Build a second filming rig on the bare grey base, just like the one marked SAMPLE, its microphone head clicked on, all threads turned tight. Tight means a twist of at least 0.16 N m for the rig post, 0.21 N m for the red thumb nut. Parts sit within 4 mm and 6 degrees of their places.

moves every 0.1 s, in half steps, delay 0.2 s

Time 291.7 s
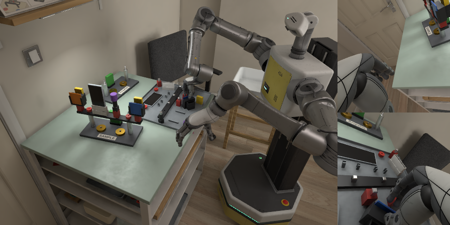C538 R528702552498600503454496589020t516532634i525569635m507569635r489543570e549605597 L526664420500600500599500512104t509510633i525388635m506387635r489387631e622631371

Rr500500501
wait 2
R510488503500510500500
R517476507498524499500t500498500i500502500m500503500
R525468509498540499500t499496500i500504500m500504500
R531468510498550499500e503492499
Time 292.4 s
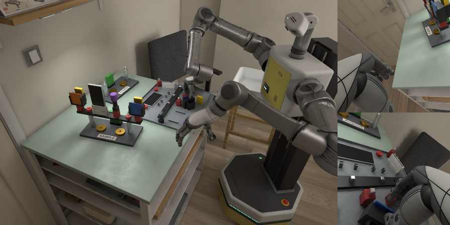C538 R530700552498600503462496592021t516532634i525569635m507569635r489544571e549605598 L526664420500600500599500512104t509510633i525388635m506387635r489387631e622631371

R537476511498558499500e501498503
R541488513498564499500e498508508
R541502516496566498500e495520513
R540514515496566498500e495524518
R538522514498562499500
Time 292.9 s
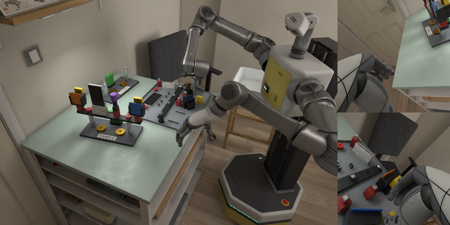C538 R539695555499600502514498599028t515529634i525573635m507572635r489544571e550605600 L526664420500600500599500512104t509510633i525388635m506387635r489387631e622631371

R534526512498554499500
R527522508498540499500
R519518506498528499500
R511510506
R504502505498504499500
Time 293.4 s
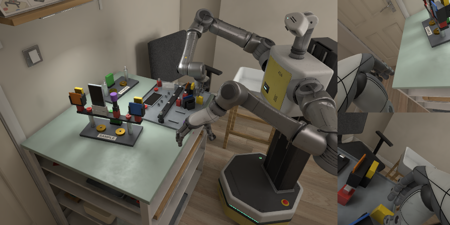C538 R547701557500600501556500583028t515529634i525573635m507572635r489544571e549610605 L526664420500600500599500512104t509510633i525388635m506387635r489387631e622631371

hold
hold
R502514501
R502530501
R502534501
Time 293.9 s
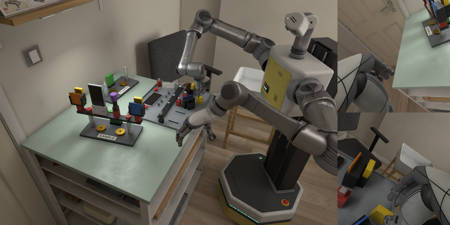C538 R547702557500600500556500583028t515529634i525573635m507572635r489544571e549612605 L526664420500600500599500512104t509510633i525388635m506387635r489387631e622631371

R502528501
R501516503
hold
hold
Rt500502500i500498500m500499500
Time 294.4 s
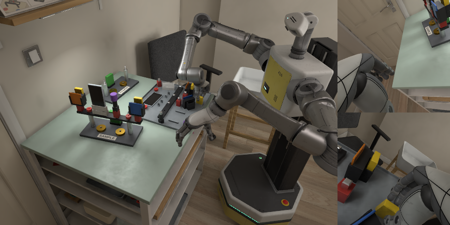C538 R547708557500600500556500583028t515529634i525573635m507572635r489544571e547616604 L526664420500600500599500512104t509510633i525388635m506387635r489387631e622631371

Rt501505500i500495500m500495500
hold
Rt501504500i500495500m500495500
Rt501503500i500495500m500495500
Rt500503500i500495500m500495500
Rt500503500i500495500m500495500
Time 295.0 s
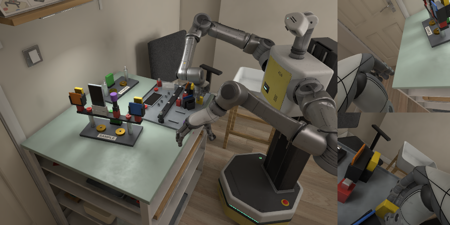C538 R547708557500600500556500583017t516534634i525567635m507567635r489544571e547615604 L526664420500600500599500512104t509510633i525388635m506387635r489387631e622631371

Rt500499500i500494500m500498500
Rt501507498i499497499m500497498r500500499
R502500501t502517495i499494497m499494497r500500497
R502498501t503525491i498492496m499491495
R502482501t502522492i498490496r500500497
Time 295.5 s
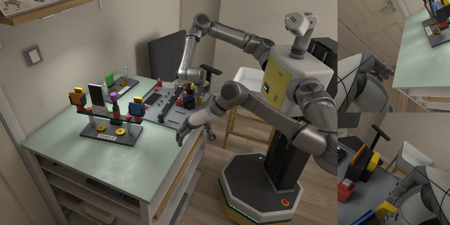C538 R547708557500600500556500583012t516535634i525562636m507563635r489544570e547615604 L526664420500600500599500512104t509510633i525388635m506387635r489387631e622631371

R504466502t502521492i498488496m500489495r500500497
R504460502t502521493r500500497
R501466503t502521493r500500497
R501478503t502521492r500501497
Rt502521492r500501497
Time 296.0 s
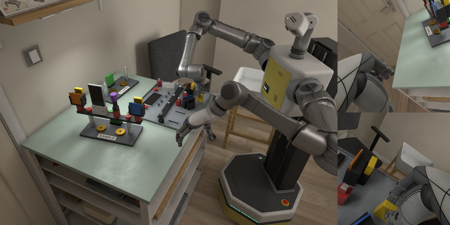C538 R547702557500600500556500583010t516537634i526562636m507563635r489544565e549611606 L526664420500600500599500512104t509510633i525388635m506387635r489387631e622631371

Rt502522492r500501497
Rt502521492r500501498
R502496501t502521492
R496480498500490500500t502521492r500502499
R492460493500478500500t502521492e506472485
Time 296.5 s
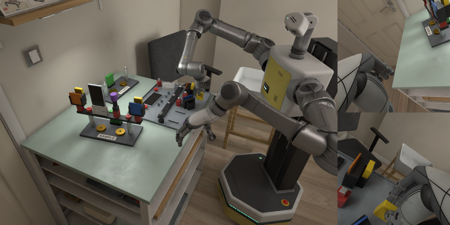C538 R547700557500600500556500583010t516537634i526562636m507563635r489545561e549611606 L526664420500600500599500512104t509510633i525388635m506387635r489387631e622631371

R485440485502464501500t502521492e509458475
R479430480502450501500t502521492e511454472
R473442474500440500500t502521492e509462471
R471462473500436500500t502521492
R471490475501436503500t502521492
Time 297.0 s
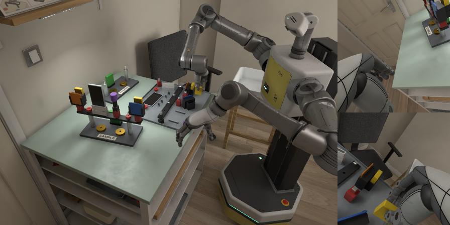C538 R542686553501600500522500598010t516537634i526562636m507563635r489547560e552601601 L526664420500600500599500512104t509510633i525388635m506387635r489387631e622631371

R471514475501436503500t502521492
R474532477500440500500t502521492
R478542479500446500500t502521492
R484540484499460502500t502521492
R490530490499472502500t502521492
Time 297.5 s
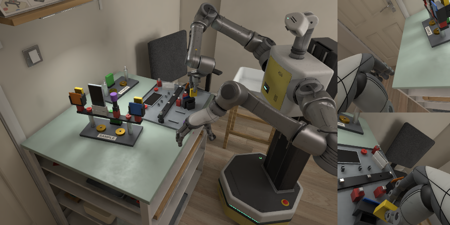C538 R534690546501600501466499594010t516537634i526562636m507563635r489547560e550601595 L526664420500600500599500512104t509510633i525388635m506387635r489387631e622631371

R496516498499486502500t502521492
R502506501t502521492
Rt502521492
Rt502521492
R501500503t502521492
